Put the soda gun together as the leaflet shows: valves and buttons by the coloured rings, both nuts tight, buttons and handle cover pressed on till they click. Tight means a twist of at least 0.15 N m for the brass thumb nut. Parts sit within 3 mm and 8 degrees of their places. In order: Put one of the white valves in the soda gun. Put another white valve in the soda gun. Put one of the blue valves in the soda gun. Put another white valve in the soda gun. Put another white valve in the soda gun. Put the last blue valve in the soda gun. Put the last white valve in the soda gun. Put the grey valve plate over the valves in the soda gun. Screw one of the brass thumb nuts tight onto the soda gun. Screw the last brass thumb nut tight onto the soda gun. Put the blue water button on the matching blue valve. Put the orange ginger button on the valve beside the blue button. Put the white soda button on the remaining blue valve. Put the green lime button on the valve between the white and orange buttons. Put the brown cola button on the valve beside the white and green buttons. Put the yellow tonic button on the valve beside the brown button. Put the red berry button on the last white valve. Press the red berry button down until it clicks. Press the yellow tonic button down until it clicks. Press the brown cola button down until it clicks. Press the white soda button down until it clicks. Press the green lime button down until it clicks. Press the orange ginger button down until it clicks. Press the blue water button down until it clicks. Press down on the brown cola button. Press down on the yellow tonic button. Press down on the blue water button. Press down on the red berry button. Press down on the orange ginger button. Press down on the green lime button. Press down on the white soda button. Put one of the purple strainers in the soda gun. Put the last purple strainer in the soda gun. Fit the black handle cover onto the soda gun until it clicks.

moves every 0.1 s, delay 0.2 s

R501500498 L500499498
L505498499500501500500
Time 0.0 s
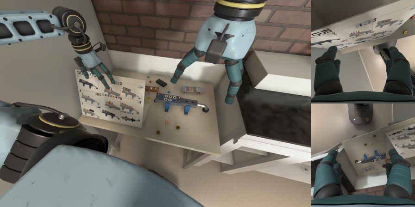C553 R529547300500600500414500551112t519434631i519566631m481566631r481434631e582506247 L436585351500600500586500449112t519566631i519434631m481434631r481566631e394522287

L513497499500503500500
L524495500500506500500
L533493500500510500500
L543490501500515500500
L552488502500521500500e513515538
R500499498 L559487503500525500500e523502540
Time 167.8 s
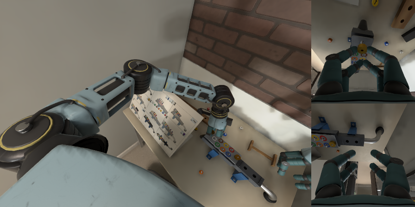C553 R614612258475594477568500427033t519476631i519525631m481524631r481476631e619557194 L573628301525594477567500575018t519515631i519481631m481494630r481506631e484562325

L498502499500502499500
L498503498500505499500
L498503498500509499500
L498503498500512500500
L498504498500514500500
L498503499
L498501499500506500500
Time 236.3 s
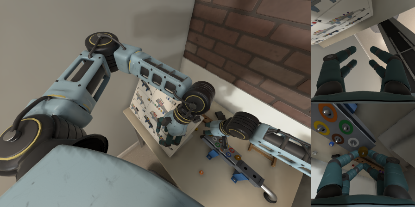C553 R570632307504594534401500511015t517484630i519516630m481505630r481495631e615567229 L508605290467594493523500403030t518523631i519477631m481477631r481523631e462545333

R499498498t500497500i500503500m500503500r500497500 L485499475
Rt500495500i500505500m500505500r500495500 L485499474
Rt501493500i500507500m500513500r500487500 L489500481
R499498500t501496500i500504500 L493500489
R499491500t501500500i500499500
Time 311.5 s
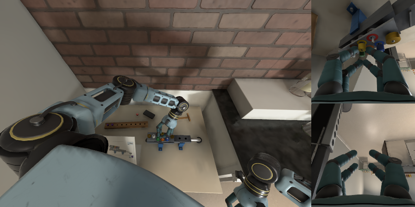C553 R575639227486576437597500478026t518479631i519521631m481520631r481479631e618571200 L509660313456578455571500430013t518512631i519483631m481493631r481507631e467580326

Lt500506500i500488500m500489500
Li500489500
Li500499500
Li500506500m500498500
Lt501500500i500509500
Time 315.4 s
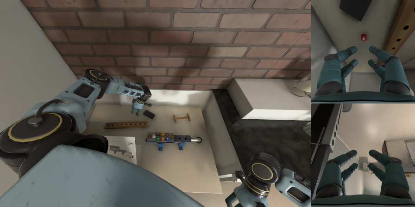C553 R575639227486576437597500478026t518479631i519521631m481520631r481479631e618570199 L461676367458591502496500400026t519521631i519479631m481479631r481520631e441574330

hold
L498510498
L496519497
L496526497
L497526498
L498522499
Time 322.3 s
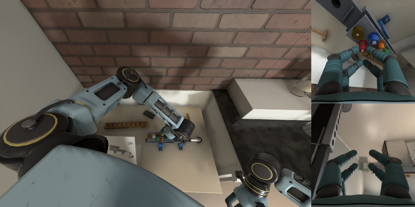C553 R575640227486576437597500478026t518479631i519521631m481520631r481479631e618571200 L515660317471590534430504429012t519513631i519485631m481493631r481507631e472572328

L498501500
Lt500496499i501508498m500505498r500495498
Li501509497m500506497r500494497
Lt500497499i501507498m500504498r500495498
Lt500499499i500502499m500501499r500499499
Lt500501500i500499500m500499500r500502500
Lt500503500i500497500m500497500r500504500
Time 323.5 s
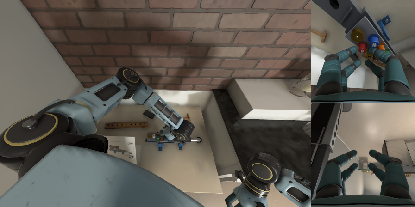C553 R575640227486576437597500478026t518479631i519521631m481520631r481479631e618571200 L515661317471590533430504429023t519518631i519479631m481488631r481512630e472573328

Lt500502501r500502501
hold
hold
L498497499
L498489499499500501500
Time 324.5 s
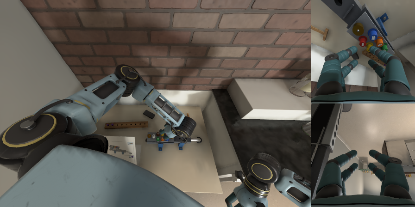C553 R575640227486576437597500478026t518479631i519521631m481520631r481479631e618571200 L515656317470590532430502429026t519522631i519479631m481479631r481521631e471570329

hold
hold
hold
L498501500497500497500t500494500i500505500m500504501r500494500
L497502501493499493500
L496503502488499487500t500494500i500505500r500494500
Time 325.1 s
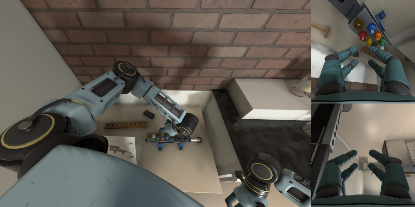C553 R575640227486576437597500478026t518479631i519521631m481520631r481479631e618571200 L515651317468590531430500429025t519521631i519479631m481479631r481521631e470567330

L496504503485498483500t500494500i500505500m500505500r500494500
L495505503483498481500t500494500i500505500m500506500r500494500
L495506503482497481500t500494500i500505500m500506500r500494500
L496505503484497483500t500494500i500505500m500506500r500494500
L497504502488498486500t500495500i500505500m500506500r500494500
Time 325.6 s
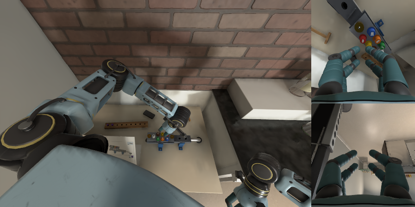C553 R574640227486576437597500478026t518479631i519521631m481520631r481479631e618571200 L515652318480596519431500428010t519512631i519486631m481484631r481513632e459567332

L498502502492499491500i500505500m500506500
L499501500i500505500m500505500
Lt500494498i500507497m500508497r500492497
L499500499500500499500t500492496i500511495m500511494r500488494
Lt500496498i500504498m500504498r500494498
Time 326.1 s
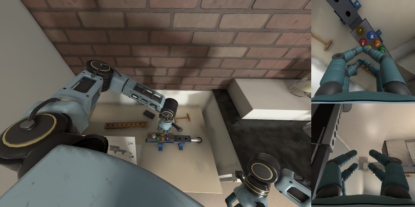C553 R575640227486576437597500478026t518479631i519521631m481520631r481479631e618571200 L514654318499600500433499426000t519506632i519492632m481492632r481506632e447567333

Lm500504498r500495498
Li500505498m500505498r500494498
Lr500494497
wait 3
L499500500t500497498m500505497r500495497
L499503499502500499500i500505497
L499507498504500497500
L498510497505500496500t500497499i500504498m500504498
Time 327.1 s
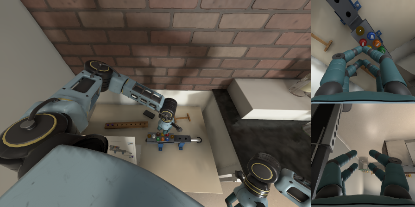C553 R575640227486576437597500478026t518479631i519521631m481520631r481479631e618571200 L514654318500600500433500426000t519505631i519492631m481493631r481505631e446567333

L498512497t500498499
L498513498503500498500
L499513499r500496498
L499513499
L499512500
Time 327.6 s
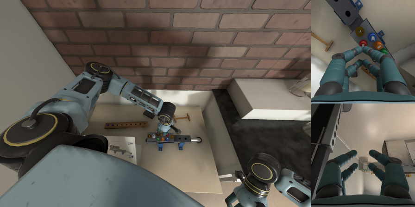C553 R575640227486576437597500478026t518479631i519521631m481520631r481479631e618571200 L514658318503600504433505426000t519505631i519492631m481493631r481505631e446569332

L498512499t500493497i500512494m500512494r500488494
L498514500t500481488i500530479m500530479r500470478
L499515500t500471478i500543461m500542461r500458460
Lt500471477i500544459m500542459r500458458
Lt500472479i500543461m500542460r500458459
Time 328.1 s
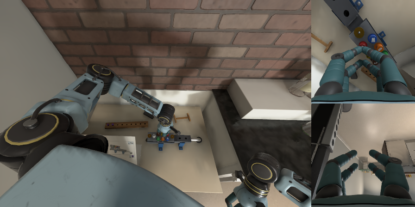C553 R575640228486576437597500478026t518479631i519521631m481520631r481479631e619571201 L515661319505600505433507426000t519503629i519492630m481494630r481504630e447571333

L498512499501500501500
L497509498504500499500
L496507497507500496500t500472479i500544461m500543460r500457459
L495505496510500494500
L495504496510500494500
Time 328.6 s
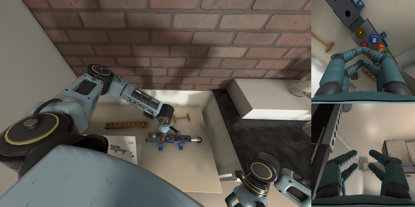C553 R575640228486576437597500478026t518479631i519521631m481520631r481479631e619571201 L515661319507600506433509426000t519501628i519493629m481495630r481503630e446571333

L497504498503500500500
L499503501494500508500
L501503503486500514500t500473482i500543465m500541464r500459463
L502503504483500517500t500475483i500541467m500540466r500461465
L503503505482500517500
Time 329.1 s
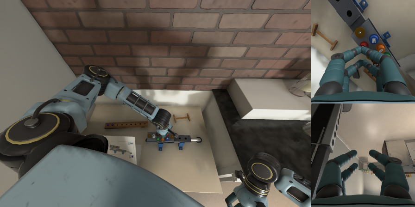C553 R575640227486576437597500478026t518479631i519521631m481520631r481479631e618571200 L514661318512598514434518427000t519501628i519492630m481494630r481503630e443571332

L503503504483500516500t500474482i500542465m500540465r500460464
L502503503487500512500t500473481i500543464m500541464r500459463e523501500
Lt500472480i500543463m500542463r500459462
Lt500471478i500543462m500542461r500458460
Li500543461m500543460r500458459
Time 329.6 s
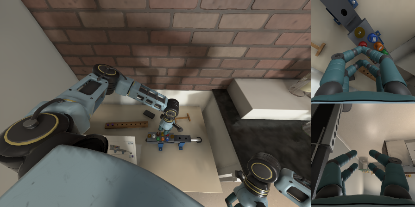C553 R575640227486576437597500478026t518479631i519521631m481520631r481479631e618571200 L515660319491599491433488427000t519502629i519493630m481494630r481503630e452571332

Lt500470477i500544460r500457458
hold
L499503499501500500500
L497499498506500496500
L495495497510500492500
L489492497510500491500t500471477
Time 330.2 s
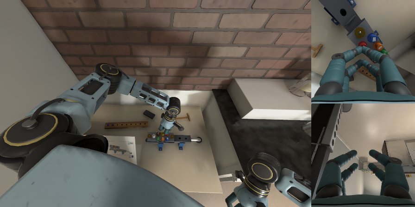C553 R575639227486576437597500478026t518479631i519521631m481520631r481479631e618571200 L515660319489599489433484427000t519502629i519493630m481494630r481503630e454570332

L484492497508500491500t500472478
L478494497508500492500
L477498497508500493500i500545458
L482503498507500495500
L489507498
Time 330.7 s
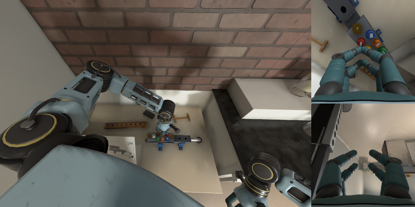C553 R575639227486576437597500478026t518479631i519521631m481520631r481479631e618570199 L511658318499600500433499426000t519501629i519492631m481494630r481503630e445567332

L495510499t500474480i500542462m500541463r500460462
L498511499t500480485i500537471m500535472r500466471
L499511499t500485490i500530480m500528481r500473480
L499513499t500487493i500526484m500524485r500476484
L498512499t500488495i500524486m500522487r500478486
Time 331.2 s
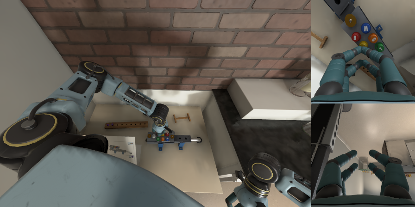C553 R575639227486576437597500478026t518479631i519521631m481520631r481479631e618570200 L507660319504600506433507426000t519501629i519492631m481494630r481503630e440568332

Lt500489494i500526485m500524486r500476485
Lt500488494i500528484m500525485r500475484
Lt500488494i500529483m500526484r500474483
L498508499503500499500t500487493i500530482m500528482r500473481
L497505498507500496500t500486493i500532481m500529481r500471481
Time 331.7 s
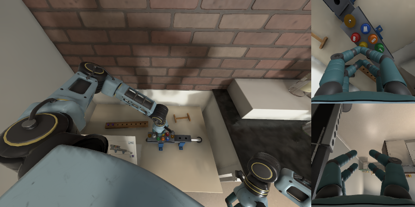C553 R575639228486576437597500478026t518479631i519521631m481520631r481479631e619571201 L508661319506600506433508426000t519500627i519491631m481494630r481504630e441569333

L496504497510500493500t500485492i500533480m500530480r500470479
L496503497511500493500t500484492i500534479m500531479r500469479
L498503499503500499500t500484491i500535478r500469478
L500502501494500507500t500483490i500535476m500533477r500468476
L502502504486500514500t500482489i500537475m500534476r500467475
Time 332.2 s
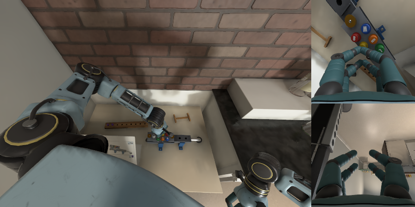C553 R575639228486576437597500478026t518479631i519521631m481520631r481479631e618571200 L507661318512598513434518427000t519500628i519491631m481494630r481504630e437569331

L503502505483500517500t500481488i500537474m500534475r500466474
L504503505482500517500i500538473m500535474r500465473
L504503505483499516500t500479486i500538472m500536473r500464472
L502504503488499512500t500477485i500538471m500537471r500464470
L501504502493500507500t500476484i500539470m500537470r500463469
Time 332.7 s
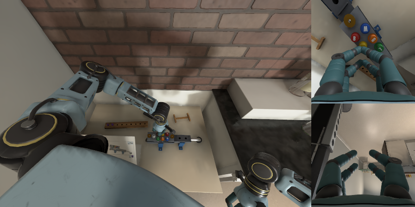C553 R575639228486576437597500478026t518479631i519521631m481520631r481479631e618571201 L507660319499600500432499426000t519501629i519492631m481494630r481504631e443568333

Lt500476483i500539469m500538469r500462468
Li500540468m500539468r500462467
Lt500475482i500540467m500539467r500461466
Li500541466m500540466r500460465
L499503499501499500500t500474480i500542464m500541464r500460463
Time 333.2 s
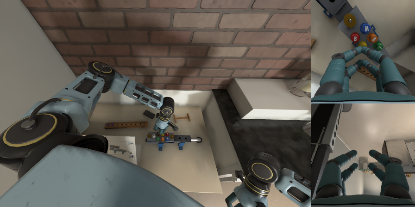C553 R575639227486576437597500478026t518479631i519521631m481520631r481479631e618571200 L508660320489599489433484427000t519501629i519493630m481494630r481504630e448568333

L497499498505499496500t500473480m500541463r500459462
L495494497510500492500t500473479i500543462m500542462r500459461
L490492497510500491500t500472479i500544461m500542461r500458460e478489500
L484492497509500492500i500545459m500543460r500458458
L478494497508500493500t500472479i500545458m500543459r500457458
L476499497508500493500
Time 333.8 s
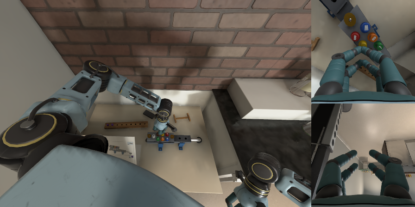C553 R575639227486576437597500478026t518479631i519521631m481520631r481479631e618570200 L507660319494600494433492426000t519501628i519492631m481494630r481503630e443567332

L482503498506500495500
L490507498t499473479i500544458m500542459r500458458
L496510499t499478483i500540466m500538467r500463466
L499511499t500483488i500533475m500531476r500469475
L499511499t500489492i500525483m500523484r500477483
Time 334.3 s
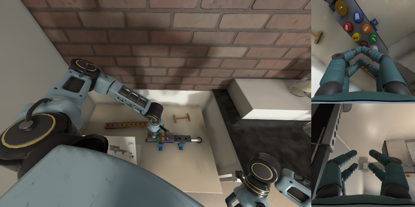C553 R575639227486576437597500478026t518479631i519521631m481520631r481479631e619571200 L501659319504600505433506426000t519500628i519492631m481495630r481503630e435565331

L499512498t500487492i500528482m500526482r500474481
L498513498t500477483i500541465m500539465r500461464
Lt500475481i500544459m500542459r500458458
L498510499t500476483m500542460
L497509499501500501500i500545460r500458459
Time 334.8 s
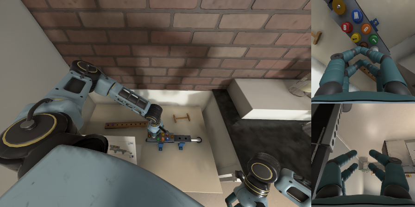C553 R575640227486576437597500478026t518479631i519521631m481520631r481479631e618571200 L501661319505600505433507426000t518499626i519491630m481494630r481504630e435567331

L496506498504500498500t500476483
L495503497507500496500t500507506i500502501m500501501r500501501
L495502496510500493500t500506506i500503501
L495501496510500493500r500500501
L497502498503500499500t500506503i500508497m500505498r500495498
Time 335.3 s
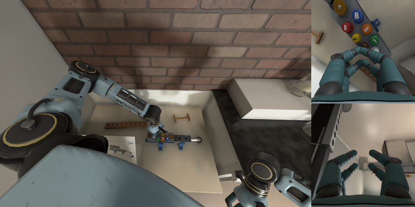C553 R575640227486576437597500478026t518479631i519521631m481520631r481479631e618571200 L500661319508599508433511426000t518499626i519490631m481494630r481504630e433567331

L499502500494500507500t500503501i500513494m500509495r500490495
L501502502487500514500t500502501i500514494m500510495r500489495
L503501504483501517500
L503502504482500517500m500510496
L503502504482500516500m500509496
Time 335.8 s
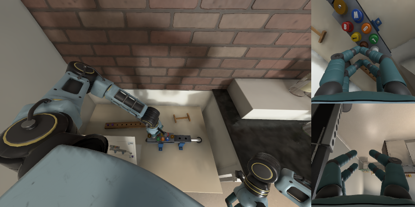C553 R575639227486576437597500478026t518479631i519521631m481520631r481479631e618571200 L500661319510599512434515427000t518499627i519488632m481494631r481505631e433567331

L502502502487500511500
L501503501492500507500
hold
hold
hold
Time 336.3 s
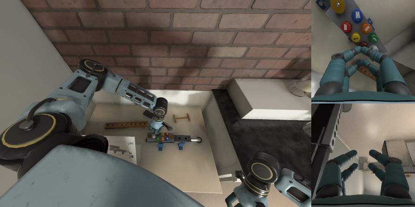C553 R575640227486576437597500478026t518479631i519521631m481520631r481479631e618571200 L501661320490599489433485427000t519501628i519490632m481493631r481505631e441566332

hold
L497498498506500496500
L495494496510500492500
L489492492511500490500
L484491489509500491500e472490496
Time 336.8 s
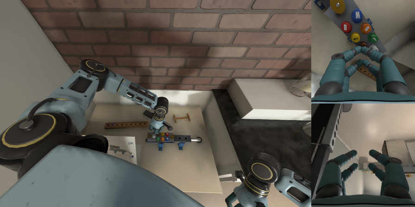C553 R575640227486576437597500478026t518479631i519521631m481520631r481479631e618571200 L501661320490599489433485427000t519502629i519490632m481493631r481505631e442566333

L479494487508500492500t500497499i500512495m500511495r500489495
L478498486508500493500t500496499i500513495m500512495r500488495
L484503489t500495498i500514493m500513494r500487493
L490507493i500515493m500514494r500485493
L496510497t500494497i500517491m500516492r500484492
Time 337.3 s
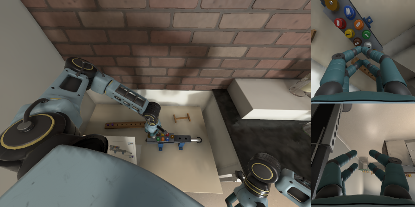C553 R575639227486576437597500478026t518479631i519521631m481520631r481479631e618571200 L497658317501600501433501426000t518502629i519491632m481494631r481505631e431563330

L499511499501500500500t500496498i500514493m500513494r500487494
L500511499t500501501i500506497m500505498r500495498
L499513499t500493496i500520489m500519489r500481489
L499513499t500492496i500522488r500480488
L499513500t500492496i500523488m500522488r500478487
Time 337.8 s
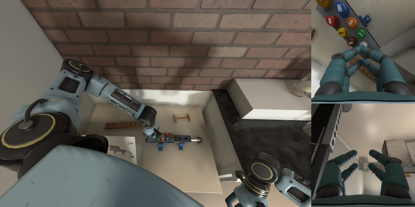C553 R575639227486576437597500478026t518479631i519521631m481520631r481479631e618571200 L494661315504600505433507426000t518501628i519490632m481494631r481505631e429565330

Lt500491497i500524488m500522488r500478487
L498511499t500491496i500525487m500523486r500477486
L497508499503500499500t500490496i500526486m500524486r500475485
L497505498507500496500t500490495i500527485m500525484r500474484
L496504497510500493500t500489495i500528484m500526484r500473483
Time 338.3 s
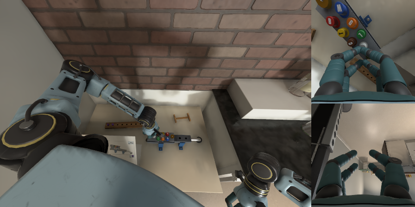C553 R575640228486576437597500478026t518479631i519521631m481520631r481479631e619571201 L494661316506600506433508426000t518500627i519491631m481494631r481504631e429565330

L496503497511500493500t500488494i500530483m500528482r500473482
L498502499503500499500i500531482r500472481
L500502501494500507500t500488493i500532480m500529480r500471480
L502501503486500514500t500487492i500533479m500530479r500470479
L503502505483500517500t500486492i500534478m500531478r500469478
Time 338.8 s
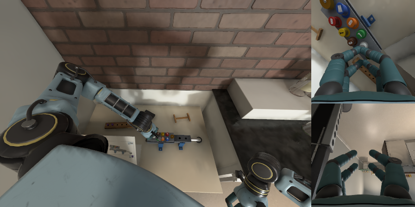C553 R575639227486576437597500478026t518479631i519521631m481520631r481479631e619571200 L493661315514598515434520428000t518499627i519490631m481494631r481504631e425566328

L504502505482500517500t500485491i500534477m500532477r500468476
L503503505483500516500t500484490i500534476m500533476r500467475
L502503503487500512500t500483489i500535475m500534475r500466474
L501503502t500482489i500536475m500535474r500465473
Lt500481488i500536474m500535473r500465472
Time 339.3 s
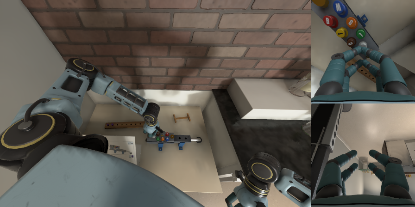C553 R575639227486576437597500478026t518479631i519521631m481520631r481479631e618571201 L494660316495600495433493426000t518501628i519492631m481494631r481504631e433564332

Li500537473m500536472r500464471
Lt500481487i500537472m500536471r500464470
Lt500486490i500531479m500530478r500470477
L499503500501500500500t500492495i500522487m500522486r500478485
L498499499505500496500t500498499i500513493m500512492r500488492
L497494497510499492500t500504502i500502499m500502498r500498498
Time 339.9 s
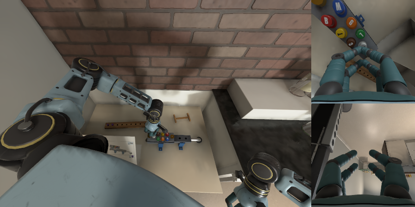C553 R575639227486576437597500478026t518479631i519521631m481520631r481479631e618571200 L494660317489599489433484427000t518501627i519492630m481495631r481504631e437565332

L497492495511492491500t500504501i500501499m500501498r500498498e481495496
L498491493509483492500t500503501e485496496
L500493490506470495500i500502499
L503496488503460498500t500495498i500510495m500511495r500490494
L505499487501453499500t500483489i500527481m500528480r500473480
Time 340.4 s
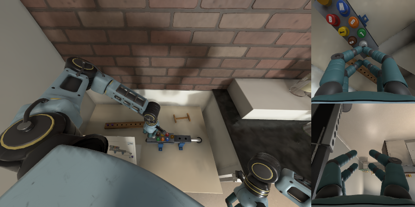C553 R575639227486576437597500478026t518479631i519521631m481520631r481479631e618570199 L494659315497600498437497422000t518506629i519492630m481493630r481506630e432563331

L506500486500450500500t500473480i500539464m500539463r500462462
L506500486500449500500t500478485i500533472m500534470r500466470
L507500485500448500500t500485490i500526480m500527479r500474479
L508500485500448500500t500491495i500518488m500519487r500482487
L509500486501449500500t500497498i500509494m500510493r500490493e509511500
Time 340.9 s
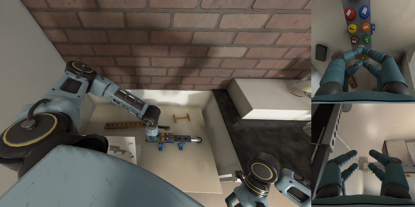C553 R575640227486576437597500478026t518479631i519521631m481520631r481479631e618571200 L496658311500600500491500400000t518503627i519494629m481495628r481504628e431567330

L509501488504456502500t500504501i500499500m500500499r500500499e516512501
L509502490506464504500t500506502i500496501m500497501r500502501
L506504493506477504500r500502501
L503507495t500496499i500507497m500507497r500493497
L501509497t500481490i500527483m500527482r500474482
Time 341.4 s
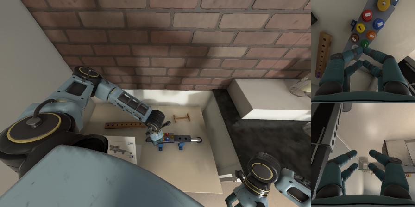C553 R575639227486576437597500478026t518479631i519521631m481520631r481479631e618571200 L499658306497600502552503415000t518507628i519492629m481492628r481506628e435572330

L499511498t500471480i500539466m500538465r500463465
L499511499t500475481i500535468m500535466r500465466
L498511500t501481487i500528477m500529476r500472475
L498512500t501475482i500536466m500537465r500464464
Lt501474482i500537467m500538465r500463464
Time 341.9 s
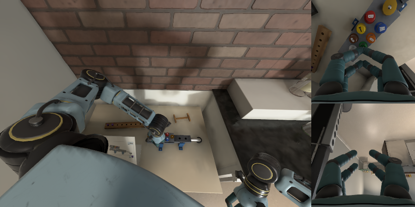C553 R575639227486576437597500478026t518479631i519521631m481520631r481479631e618571200 L500661305495600505561507421000t518504626i519495627m481495627r481504627e439575330

Li500538467m500539465r500462465
L498510501499500502500t500474483r500461465
L499507500502500505500t500473483i500539467m500540465
L500504499506500508500r500460464
L500503498509500510500m500541464r500459463
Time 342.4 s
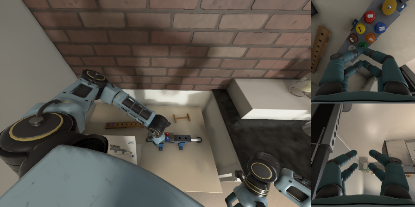C553 R575640228486576437597500478026t518479631i519521631m481520631r481479631e619571201 L501661306496600506561507421000t518504626i519495626m481495627r481504627e439575330

L500502498509500509500t500473482i500541465m500541462r500459462
L498502500502500503500m500542462
L496502502492500496500r500458461
L494502504485500490500i500542463
L493502506481500486500t501473481i500543463m500543461
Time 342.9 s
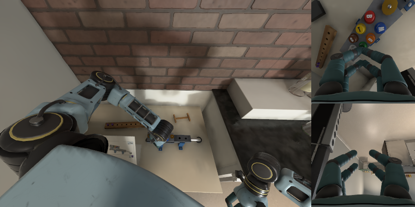C553 R575640228486576437597500478026t518479631i519521631m481520631r481479631e618571200 L501661305487598516560520422000t518502627i519493628m481495629r481504629e446577330

L493503506480500485500i500542463m500543460r500458460
L493503506481500486500
L495503505486500490500t500471479r500457459
hold
Li500540464
